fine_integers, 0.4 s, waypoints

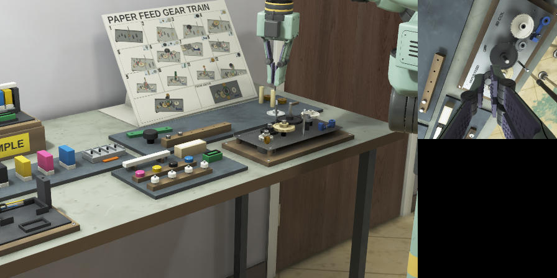R 590 33 161, 1 1 -100, -91 -42 -1, 8. Base. Camera -506 1156 570, 72 -61 -34, -64 -77 1
59009,3342,16132,-26352,16937,-6,778,0,0,0

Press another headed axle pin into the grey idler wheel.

54682,-2560,12923,-26425,16982,96,1,4,1,0
